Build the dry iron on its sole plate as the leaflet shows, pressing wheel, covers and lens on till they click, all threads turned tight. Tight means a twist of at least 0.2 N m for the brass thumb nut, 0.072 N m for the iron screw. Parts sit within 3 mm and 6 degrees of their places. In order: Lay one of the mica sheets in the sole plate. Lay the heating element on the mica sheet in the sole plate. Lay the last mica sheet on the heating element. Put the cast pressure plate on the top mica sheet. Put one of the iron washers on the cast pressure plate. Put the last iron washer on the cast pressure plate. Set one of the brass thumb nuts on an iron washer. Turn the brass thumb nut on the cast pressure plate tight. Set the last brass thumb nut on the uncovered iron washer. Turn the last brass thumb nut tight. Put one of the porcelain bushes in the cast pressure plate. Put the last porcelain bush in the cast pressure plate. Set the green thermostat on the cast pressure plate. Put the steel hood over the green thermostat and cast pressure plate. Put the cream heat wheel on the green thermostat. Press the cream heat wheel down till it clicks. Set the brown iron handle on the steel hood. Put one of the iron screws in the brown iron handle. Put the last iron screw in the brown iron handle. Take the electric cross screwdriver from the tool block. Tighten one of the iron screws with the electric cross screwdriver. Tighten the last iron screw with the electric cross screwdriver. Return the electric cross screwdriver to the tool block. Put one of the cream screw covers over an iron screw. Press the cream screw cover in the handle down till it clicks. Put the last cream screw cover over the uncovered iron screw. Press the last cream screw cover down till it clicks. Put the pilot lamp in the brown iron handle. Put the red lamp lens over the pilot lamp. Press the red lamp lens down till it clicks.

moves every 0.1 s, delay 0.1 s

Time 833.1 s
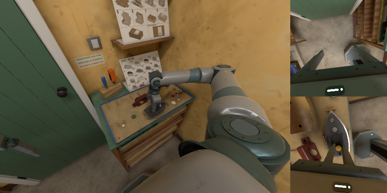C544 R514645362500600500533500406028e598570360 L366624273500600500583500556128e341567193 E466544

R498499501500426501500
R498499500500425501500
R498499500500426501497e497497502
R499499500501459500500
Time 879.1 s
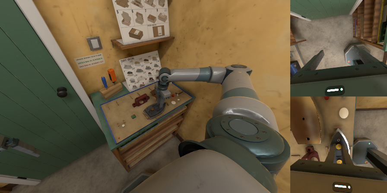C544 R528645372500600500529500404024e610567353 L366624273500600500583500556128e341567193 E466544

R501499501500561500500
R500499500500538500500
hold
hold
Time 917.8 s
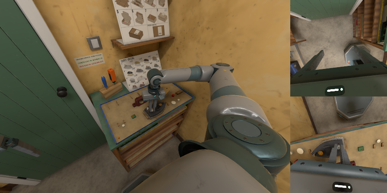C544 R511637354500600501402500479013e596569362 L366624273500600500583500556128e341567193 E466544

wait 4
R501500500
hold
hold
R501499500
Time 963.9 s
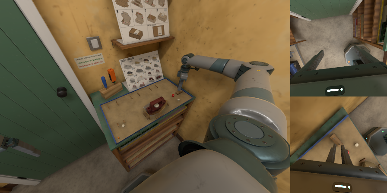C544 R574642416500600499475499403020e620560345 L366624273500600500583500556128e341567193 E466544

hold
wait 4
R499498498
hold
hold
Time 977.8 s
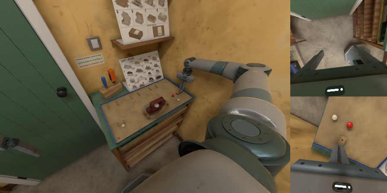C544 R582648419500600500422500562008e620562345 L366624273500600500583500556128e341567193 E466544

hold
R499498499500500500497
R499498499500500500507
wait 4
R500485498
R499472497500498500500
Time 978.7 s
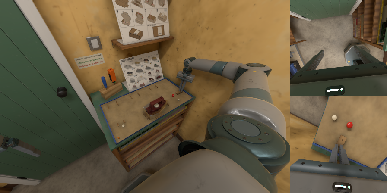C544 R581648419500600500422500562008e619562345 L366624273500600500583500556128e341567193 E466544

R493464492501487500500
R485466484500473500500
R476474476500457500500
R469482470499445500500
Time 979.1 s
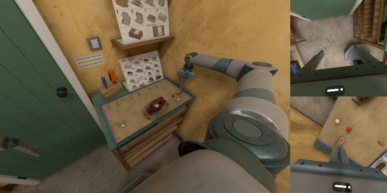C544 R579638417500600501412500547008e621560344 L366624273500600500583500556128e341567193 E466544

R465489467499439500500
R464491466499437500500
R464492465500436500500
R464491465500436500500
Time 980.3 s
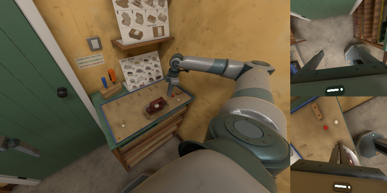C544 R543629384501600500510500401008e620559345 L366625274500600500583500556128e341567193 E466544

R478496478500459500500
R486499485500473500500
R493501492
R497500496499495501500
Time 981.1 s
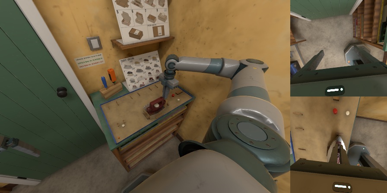C544 R536628377500600500555500416008e616559349 L366624273500600500583500556128e341567193 E466544

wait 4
R500506499
R500512499
R500514499
R500512499
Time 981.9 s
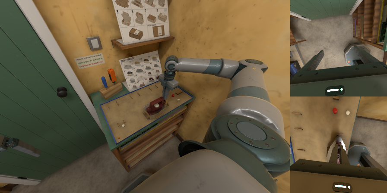C544 R535630377500600500555500416008e616559349 L366624274500600500583500556128e341567193 E466544

R500508499
R500505499501499500500
R500503499
R501503499
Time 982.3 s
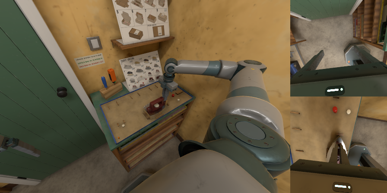C544 R535633377500600500555500417008e616560349 L366624273500600500583500556128e341567193 E466544

R501503499500500500500
R501503499
R500502499
R500501499
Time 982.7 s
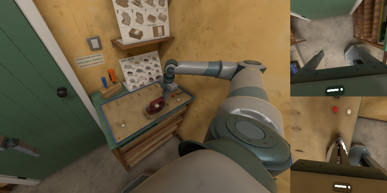C544 R536635377500600500555500417008e616560349 L366624273500600500583500556128e341567193 E466544

hold
hold
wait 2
R500500499500500500510
R500500499500500500506
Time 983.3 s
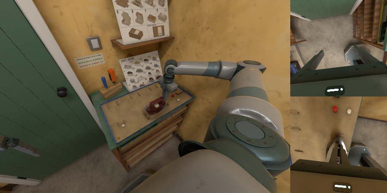C544 R535635377500600500555500417008e616560349 L366624273500600500583500556128e341567193 E466544

hold
hold
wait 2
R501486499
R499473499500501500540
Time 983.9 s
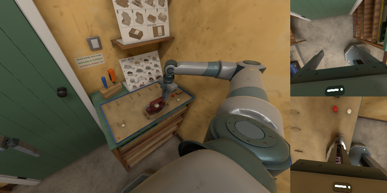C544 R535635377500600500555500417014e616561349 L366624273500600500583500556128e341567193 E466544

R488459503500505503540
R474455508501511507540
R452459516501519513515
R435468522501527518500
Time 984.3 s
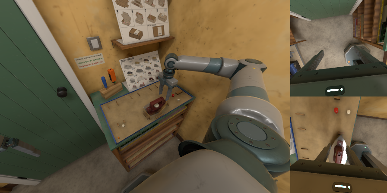C544 R532625378497600500551502414063e615559350 L366624274500600500583500556128e341567193 E466544

R424474527501531522500e471501521
R420477529502533523500e470500521
R419476530502534524500
R419476530502534524500
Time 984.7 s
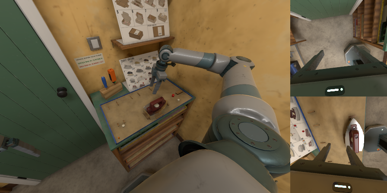C544 R510615386477597506520511403068e606558356 L366624273500600500583500556128e341567193 E466544

R419475531502534524500
R419475532502534524500
R420475532502534524500
R421476532503534524500
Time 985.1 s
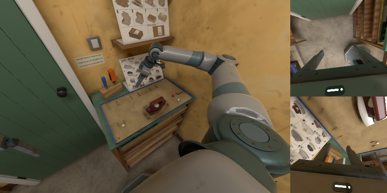C544 R483607397457588521477512403068e594560364 L366624273500600500583500556128e341567193 E466544

R424476533503532523500
R428479534503529521500e441513517
R439485533502520515500e444508514
R451491530
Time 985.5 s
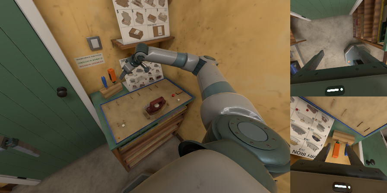C544 R457600408448575541442504419068e576564370 L366624273500600500583500556128e341567193 E466544

R467495524501504504500
R479498518
R490499510
hold
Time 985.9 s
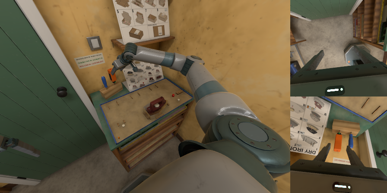C544 R444598417447571546434500425068e563564373 L366624273500600500583500556128e341567192 E466544

hold
hold
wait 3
R502500500
hold
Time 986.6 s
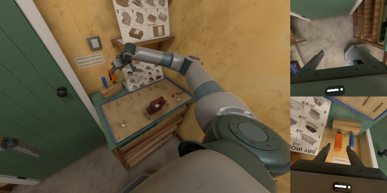C544 R442598418447571546434500425068e561565373 L366624273500600500583500556128e341567193 E466544

hold
hold
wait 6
R495507504
R489517510
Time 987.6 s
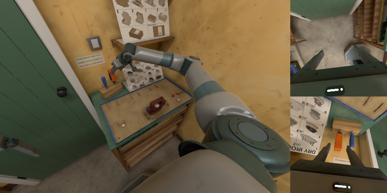C544 R443598419447571547434500425068e562565373 L366624273500600500583500556128e341567193 E466544

R482528516
R478534519
R476536520
R477536520501500500500
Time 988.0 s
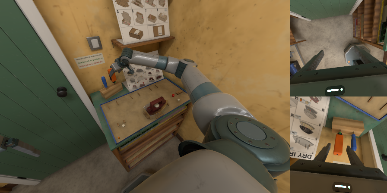C544 R437607424447571546434500425068e556569373 L366624273500600500583500556128e341567193 E466544

R480530518e473512499
R483525514
R485520512
R487518511
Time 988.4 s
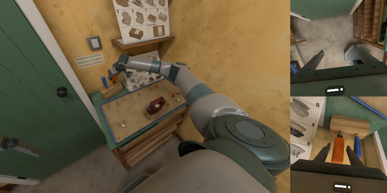C544 R430618430447571547434500425068e548573373 L366624273500600500583500556128e341567192 E466544

R489515510
R491512508500500500500
R495507505
R498503502500500500460
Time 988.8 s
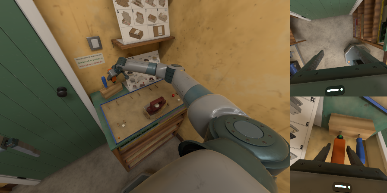C544 R426623433447571546434500424068e542576372 L366624273500600500583500556128e341567192 E466544

R501500500500500500460
R501499499500500500460
R501499499500500500490
R501499499500500500490
R501499499500500500490
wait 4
R501486499
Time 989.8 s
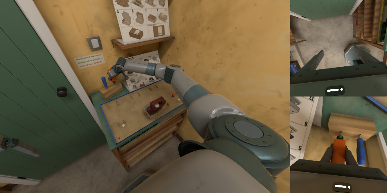C544 R425624434447571547434501424042e541576372 L366624273500600500583500556128e341567192 E466544

R501473499
R501457500
R502451498
R506451495
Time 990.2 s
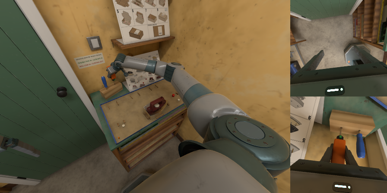C544 R425616434447571546434500425042e541573372 L366624273500600500583500556128e341567192 E466544

R512457489e511479503
R528469476e530486502
R543480463e547493500
R549480458e554494498
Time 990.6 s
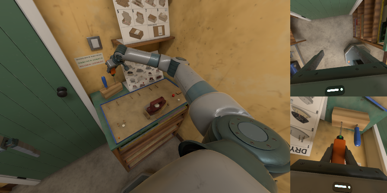C544 R430603429447571547434501425042e545567374 L366624273500600500583500556128e342567192 E466544

R547473461e548490497
R536458471499499500500e533480498
R529449479499497500500e526475498
R536456479500492500500
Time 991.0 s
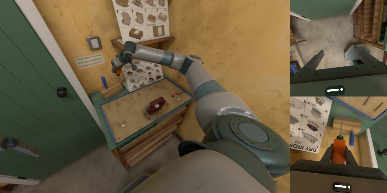C544 R444594418446570547435500424042e561564373 L366624273500600500583500556128e341567192 E466544

R550470474500486500500
R566485468500482500500
R575493464500480500500
R578497462499480500500
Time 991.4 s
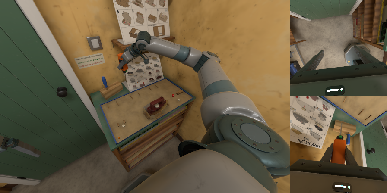C544 R461584409440570538447501415042e579558370 L366624273500600500583500556128e341567192 E466544

R577498462499479500500
R577499462499479500500
R577499462500479500500
R578499461500479500500
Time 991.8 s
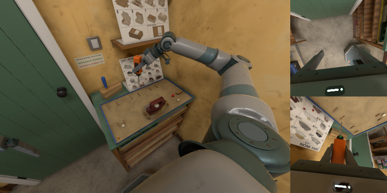C544 R486584397433571523468500405042e605558357 L366624273500600500583500556128e341567192 E466544

R578498461500479500500
R578498461500480500500
R575499463500480500500
R564503468500482500500
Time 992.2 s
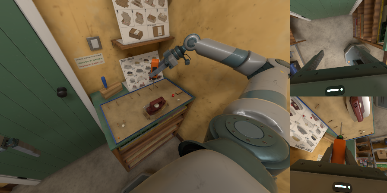C544 R511584385430571507490501400042e627554338 L366624273500600500583500556128e341567193 E466544

R550509475499485500500e524493467
R534518483499490500500
R521524490
R512531494
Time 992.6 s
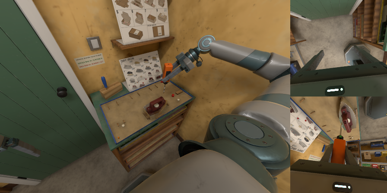C544 R527588377429570496506500400042e637551324 L366624274500600500583500556128e340567193 E466544

R506534496
R503531498
R501523499
R500513499
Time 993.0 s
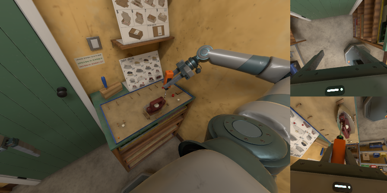C544 R529599376429570495507500400042e639550321 L366624274500600500583500556128e340567193 E466544

hold
R500500498
hold
hold
hold
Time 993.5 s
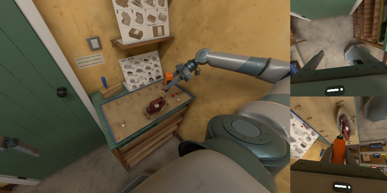C544 R529602376429571495507500400042e639550321 L366624274500600500583500556128e341567193 E466544

hold
hold
R499498498
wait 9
R500502499
R500507499
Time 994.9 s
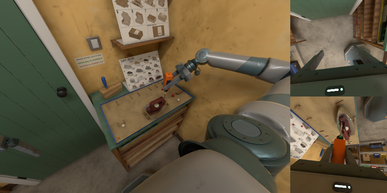C544 R529602376429571495507500400042e639550321 L366624274500600500583500556128e341567193 E466544

R500509499
R500508499501500500500
R500505499
R499503499
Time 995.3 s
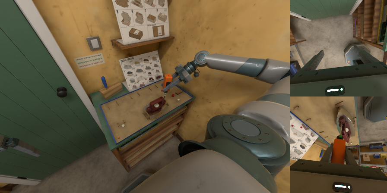C544 R528605376429571495507500400042e639550322 L366624274500600500583500556128e341567193 E466544

R499504498
R499505499
R499505499
hold
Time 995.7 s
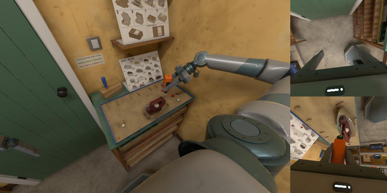C544 R528605377429571496507501400042e639550322 L366624274500600500583500556128e341567194 E466544

R499506499
hold
R499506499500500501500
hold
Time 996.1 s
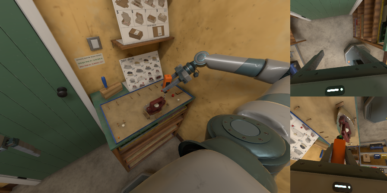C544 R528605377430571496507501400042e638550323 L366624274500600500583500556128e341567194 E466544

hold
R499506498
hold
R499506498
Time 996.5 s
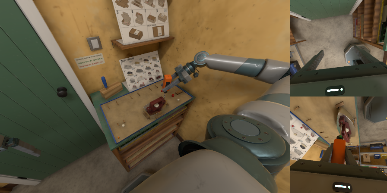C544 R528605377430571496507501400042e638550323 L366624274500600500583500556128e341567194 E466544

hold
R499506499
hold
hold
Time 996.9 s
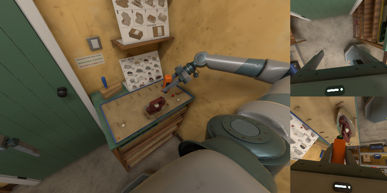C544 R528606377429571496507501400042e639550322 L366624274500600500583500556128e341567194 E466544

hold
hold
R499507499
hold
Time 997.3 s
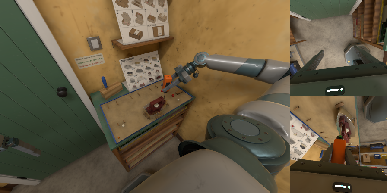C544 R528606377429571496507501400042e638550323 L366624274500600500583500556128e341567194 E466544

hold
hold
hold
hold
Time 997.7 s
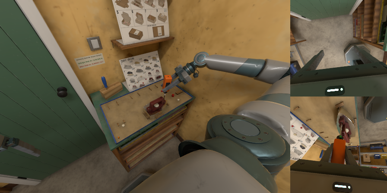C544 R528606377429571496507501400042e638550323 L366624274500600500583500556128e341567194 E466544

hold
hold
hold
hold
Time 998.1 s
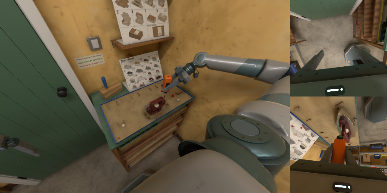C544 R528606377429571496507501400042e638550323 L366624274500600500583500556128e341567194 E466544

hold
hold
hold
hold
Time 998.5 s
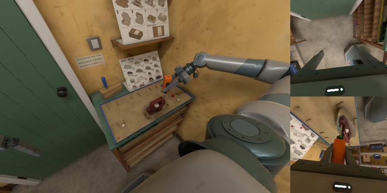C544 R528606377430571495507501400042e638550323 L366624274500600500583500556128e341567194 E466544

hold
hold
hold
hold
